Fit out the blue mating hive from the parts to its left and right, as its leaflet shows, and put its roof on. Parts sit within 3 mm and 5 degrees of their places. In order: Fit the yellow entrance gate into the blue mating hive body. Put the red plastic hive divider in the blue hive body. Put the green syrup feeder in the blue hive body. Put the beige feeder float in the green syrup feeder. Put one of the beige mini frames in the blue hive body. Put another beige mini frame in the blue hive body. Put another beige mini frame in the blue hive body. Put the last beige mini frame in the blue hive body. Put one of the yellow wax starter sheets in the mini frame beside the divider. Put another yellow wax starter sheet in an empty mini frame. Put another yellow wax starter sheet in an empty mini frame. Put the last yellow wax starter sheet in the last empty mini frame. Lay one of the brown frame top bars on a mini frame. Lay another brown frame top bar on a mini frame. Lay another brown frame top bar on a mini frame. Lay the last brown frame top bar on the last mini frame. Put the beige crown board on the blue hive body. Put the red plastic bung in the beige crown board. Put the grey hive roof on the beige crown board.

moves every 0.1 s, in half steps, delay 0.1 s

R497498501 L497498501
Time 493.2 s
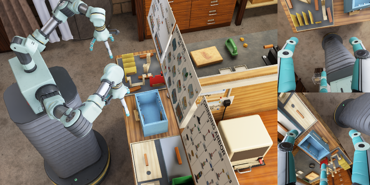C552 R458798461500600500449500586142t500418647i571541647m429541647e422745400 L433791557500600500550500414142t500582647i571459647m429459647e380747601

R497500501 L496500499
R497508501e504510505 L496508499e504514498
R496522499e502524504 L494522501e504526498
R494538501e502540504 L496538502e502542497
R494552501e502554504 L496552502e501556498
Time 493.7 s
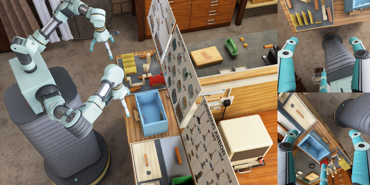C552 R458800461500600500449500586142t500418647i571541647m429541647e423746400 L433793556500600500550500414142t500582647i571459647m429459647e380748601

R496562502e505562503 L497564501e503566499
R497568501e506566502 L497570501e504570501
R497564501e506564502 L497566501e504568501
R497560501e505560503 L496562502e503564499
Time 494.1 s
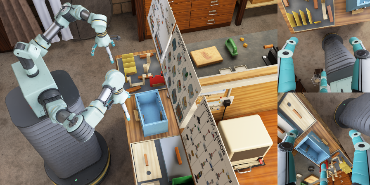C552 R458810461500600500449500586142t500418647i571541647m429541647e423755400 L433803557500600500550500414142t500582647i571459647m429459647e380757601

R497558501e503560502 L494558501e503562499
R496554499e502558504 L494554501e502560497
R496554499e502558504 L496556499e502560497
R496554499e502558504 L497556501e502560497
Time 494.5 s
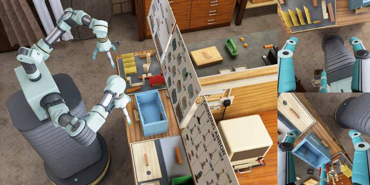C552 R458819461500600500449500586142t500418647i571541647m429541647e423764400 L433813557500600500550500414142t500582647i571459647m429459647e381767602

R497556501e502558504 L497558501e504560498
R497554501e504556505 L497554501e502560497
R497556501e504558505 L497556501e504560498
R496556502e504558505 L496556499e504560498
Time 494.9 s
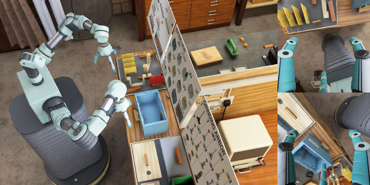C552 R458828461500600500449500586142t500418647i571541647m429541647e423773400 L433822557500600500550500414142t500582647i571459647m429459647e381776602

R496554502e502556504 L496554499e502558497
R497556501e502558504 L496556499e502560497
R497554501e502558504 L497556501e502560497
R497556501e503560502 L497558501e504562498
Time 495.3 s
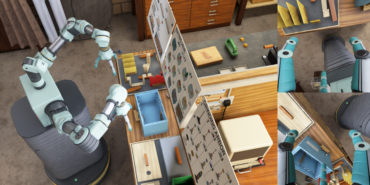C552 R458837461500600500449500586142t500418647i571541647m429541647e423782400 L433830557500600500550500414142t500582647i571459647m429459647e381784602

R497552501e502556504 L497552501e502558497
R497542501e499552504 L497544501e501552496
R496530499e499538504 L496530502e499538494
hold
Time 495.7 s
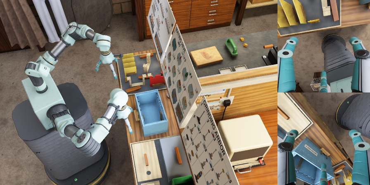C552 R458845461500600500449500586142t500418647i571541647m429541647e423791400 L433839557500600500550500414142t500582647i571459647m429459647e381793601

hold
hold
hold
hold
B502496494
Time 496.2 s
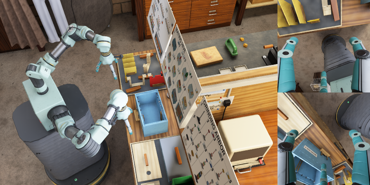C552 R458846461500600500449500586142t500418647i571541647m429541647e422794400 L433840557500600500550500414142t500582647i571459647m429459647e380796601

B505485481
B510471463
B514459447
B517450434
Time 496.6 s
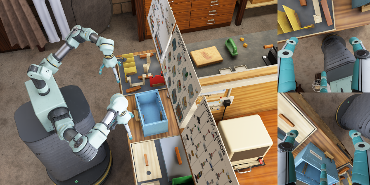C552 R460846449500600500455501589142t500418647i571541647m429541647e422794393 L441840547500600499545499411142t500582647i571459647m429459647e389796595

B518444428
B518444428
R492494502 B516448433
B514456443
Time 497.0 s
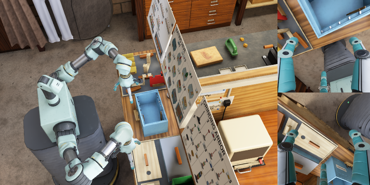C552 R466847408500600501473499596142t500418647i571541647m429541647e416794363 L466840507499600500526501404142t500582647i571459647m429459647e422796568

B510467457
B506482475
hold
hold
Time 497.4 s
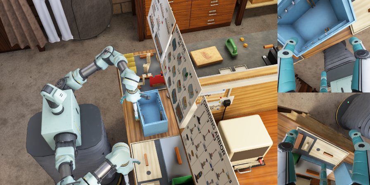C552 R463847386500600501484499599142t500418647i571541647m429541647e408793344 L474840484500600501516501401142t500582647i571459647m429459647e440796547

hold
hold
L500500488
hold
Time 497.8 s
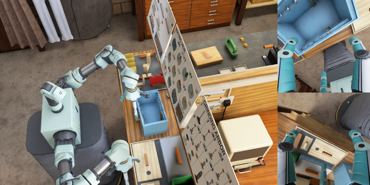C552 R463846388500600500484500599142t500418647i571541647m429541647e408793344 L473840486500600500516500401142t500582647i571459647m429459647e440796547

hold
hold
hold
hold
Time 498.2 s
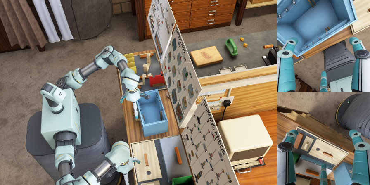C552 R463846387500600500484500599142t500418647i571541647m429541647e408794344 L474840486500600500516500401142t500582647i571459647m429459647e440796546

hold
hold
hold
R496496502
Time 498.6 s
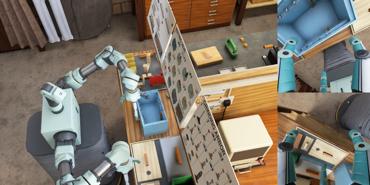C552 R463847387500600500484500599142t500418647i571541647m429541647e408794344 L474840486500600500516500401142t500582647i571459647m429459647e440796546

R496494499
R494494494501502498500
R493494488504504498500
R491492485504506498500e485506490
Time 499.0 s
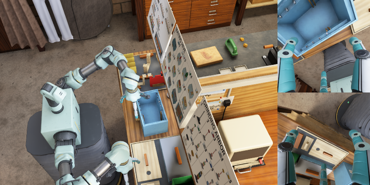C552 R463846387500600501484499599142t500418647i571541647m429541647e408794343 L474840486500600500516500401142t500582647i571459647m429459647e440796546

R488492482504508498500e480506490
R487490480507508497500e476506489
R485490479507510497500
R486490474509510497500
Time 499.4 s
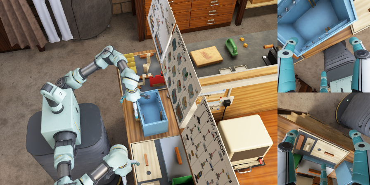C552 R462845384502600504488497599142t500418647i571541647m429541647e404795341 L474840486500600500516500401142t500582647i571459647m429459647e440796546

R482492472509510497500e470522480
R481492471512510496500e466524478
R481494471512512496500e464526479
R481494471514512497500e465530477
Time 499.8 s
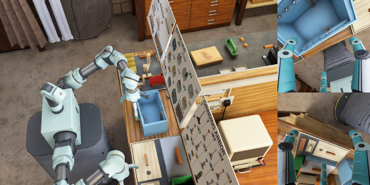C552 R460844380504600509493491599142t500418647i571541647m429541647e399799338 L474840486500600500516500401142t500582647i571459647m429459647e440796546

R480498472517512496500e468538477
R481500474517510496500e470542476
R481502478519508496500e470548476
R483504482519506496500e476550478
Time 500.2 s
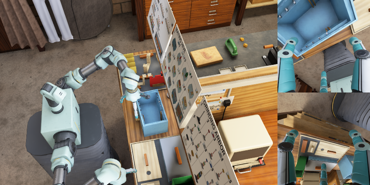C552 R457844376507598517499483598142t500418647i571541647m429541647e393804334 L474840486500600500516500401142t500582647i571459647m429459647e440796546

R484506485521506497500e480552480
R488508490521504497500e487558480
R489508495523502498500
R493510500523500498500
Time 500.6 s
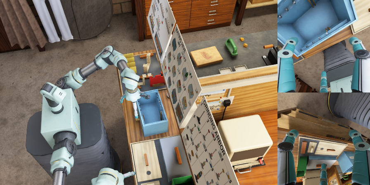C552 R455846373510595528501472596142t500418647i571541647m429541647e389812331 L474840486500600500516500401142t500582647i571459647m429459647e440796546

R496508507524498496500e504562486
R500508512524494496500e515566488
R502506518522492495500e523566491
R505504525521490497500e530562494
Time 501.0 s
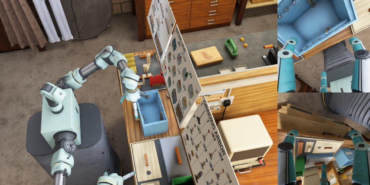C552 R455847374511591540499459591142t500418647i571541647m429541647e389822328 L474840486500600500516500401142t500582647i571459647m429459647e440796546

R508502532519488496500e540556497
R510496535517486496500e545550501
R513492539517484496500e551542502
R515488543514482497500
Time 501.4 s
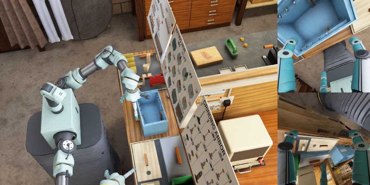C552 R457847379510586550493450587142t500418647i571541647m429541647e393831328 L474840486500600500516500401142t500582647i571459647m429459647e440796546

R515482546512480496500
R516478549509480494500e562522514
R513472549507478493500e560508515 Le502498497
R512468551504478493500e558496517 Le501498496
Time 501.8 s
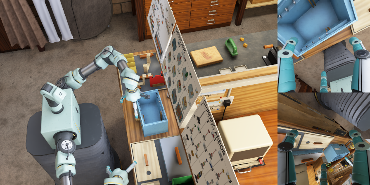C552 R459845386506583556483445582142t500418647i571541647m429541647e401836329 L474840486500600500516500401142t500582647i571459647m429459647e440796546

R509464551502478494500e556488520
R509458551500478493500e560480522
R509454551495480492500e559472524
R506452547494482491500e550464523
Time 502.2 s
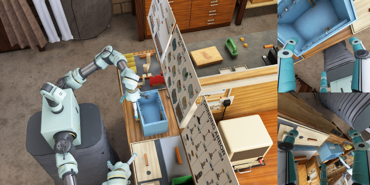C552 R461840393502582558472445579142t500418647i571541647m429541647e410835331 L474840486500600500516500401142t500582647i571459647m429459647e440795546

R503452543493484493500e547462523
R500452540491484492500e538454522
R498452537491486492500e534454522
R495452533489486491500e526446522
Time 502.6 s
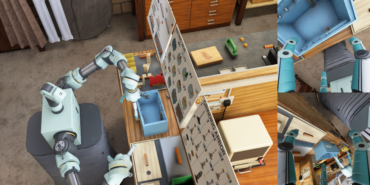C552 R462834399500584554463450578142t500418647i571541647m429541647e417829335 L474840486500600500516500401142t500582647i571459647m429459647e440795546

R493452529489490491500e520446520
R493454526487492491500e516446520
R489456524487494491500e511446519
R489458521487494491500e509446520
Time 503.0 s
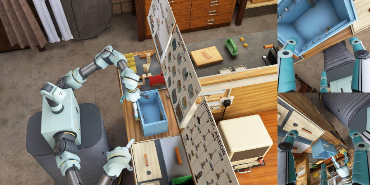C552 R462827403501587549457456579142t500418647i571541647m429541647e420821338 L474840486500600500516500401142t500582647i571459647m429459647e440795546

R489458517488494492500e504450517
R489460514488496492500e501450517
R488464511488498492500e497454515
R488468511490498493500e496458514
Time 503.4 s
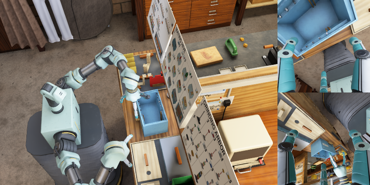C552 R461821405504590543453463580142t500418647i571541647m429541647e421813340 L474840486500600500516500401142t500582647i571459647m429459647e440795546

R487470508489500495500e494460513
R488472507491500496500e495466511
R490476505493500496500e495470511
R491480503493500496500e496480507
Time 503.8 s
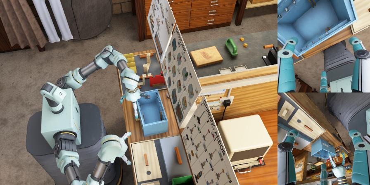C552 R459817406506592538452469582142t500418647i571541647m429541647e420807342 L474840486500600500516500401142t500582647i571459647m429459647e440795546

R492484505e496482507
R493486503
R495490504
R496492502498500499500
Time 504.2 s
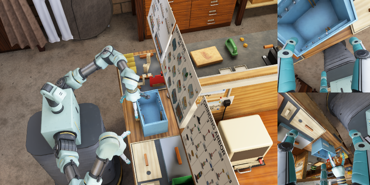C552 R458815407507593536451472583142t500418647i571541647m429541647e419804343 L474840486500600500516500401142t500582647i571459647m429459647e440795546

hold
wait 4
R495496504
hold
hold
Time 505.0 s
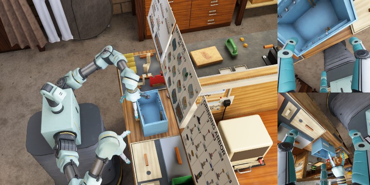C552 R458815407508593536451472583142t500418647i571541647m429541647e419803343 L474840486500600500516500401142t500582647i571459647m429459647e440795546

R495496504
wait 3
Li498501500m502501500
Li486508505m514508505
Li484509505m516509505
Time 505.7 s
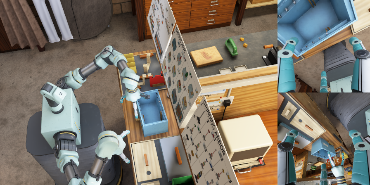C552 R458814407508593536451472583142t500418647i571541647m429541647e419803343 L474840486500600500516500401142t500582647i570460647m430460647e440795546

Li485509504m515509504
Li490506502m510506502
Li493504500m507504500
Li494504500m506504500
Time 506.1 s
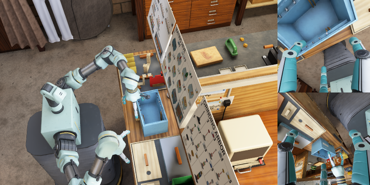C552 R458814407508593536451472583142t500418647i571541647m429541647e419803343 L474840486500600500516500401121t500582647i553469651m447469651e440795546

Li495503499m505503499
Li495503499m505503499
Li495503499m505503499
Li494503499m506503499
Lt500501500i495503499m505503499
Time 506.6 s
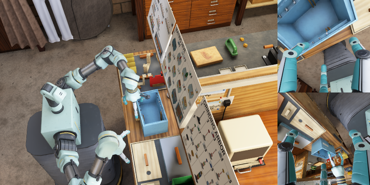C552 R458814407508593536451472583142t500418647i571541647m429541647e419803343 L474840486500600500516500401108t500582647i545474650m455474650e440795546

Li495503498m505503498
Lt500502500i495503498m505503498
Li496502498m504502498
Li496502498m504502498
L495496504
Lt500501499
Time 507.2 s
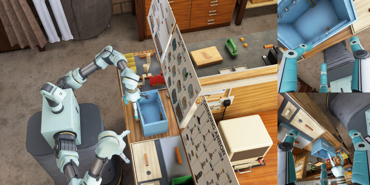C552 R458814407508593536451472583142t500418647i571541647m429541647e419803343 L474840486500600500516500401096t500584647i537479647m463479647e440795546

hold
hold
L496496502t500501500
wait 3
R511504502 L492500519
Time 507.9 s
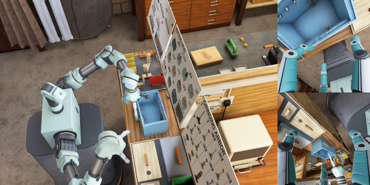C552 R458814407508593536451472583142t500418647i571541647m429541647e419803343 L473840486500600500516500401096t500586646i536479647m464479647e440795546

R529512502 L487504539500498500500
R561528506 L479508570498490496500
R587540509 L471512593496478495500
R605550511500502500500 L468514604494466491500
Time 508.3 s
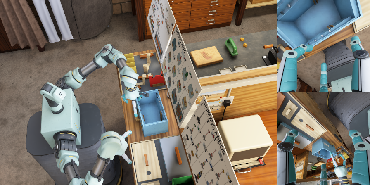C552 R462816407508593536451472583142t500418647i571541647m429541647e420803344 L472840490500600500517500401096t500586646i536479647m464479647e439796551

R608554510 L468514604492458490500e464538610
R591546507 L469514595492452490500
R569536504 L470514586490450489500
R541520503 L472512580492448487500
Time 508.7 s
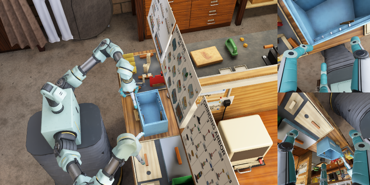C552 R478824408507593536452472583142t500418647i571541647m429541647e427805348 L468843505505600497536495407096t500586646i536479647m464479647e433800568

R521508501499500497500 L474512576492448487500
L476512573492448487500
R499498502 L477512571492448487500
L479512570492448487500
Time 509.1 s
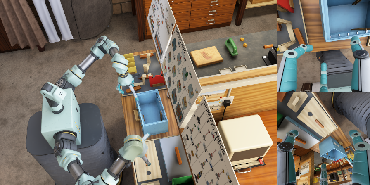C552 R483827408508593536452472583142t500418647i571541647m429541647e430806349 L465845517513599495559488420096t500586646i536479647m464479647e427806581

L480512568490448489500
L478512567490448489500
L478514567490448489500
L478514567493448488500
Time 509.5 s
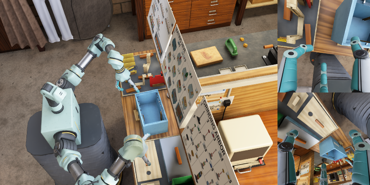C552 R483827408508593536451472583142t500418647i571541647m429541647e430806349 L462847527521598494578480440096t500586646i536479647m464479647e419810590

L480516568493450488500
L480516568493450488500
L480516568492450487500
L479518572492448487500
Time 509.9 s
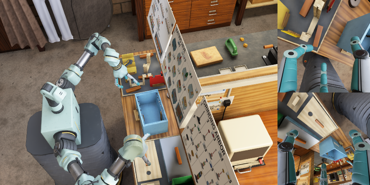C552 R483827408508593536451472583142t500418647i571541647m429541647e430806349 L460850538528596497589473464096t500586646i536479647m464479647e411815598

L480520575492448487500
L478524581492448487500
L478528586492450487500
L479536594492454490500
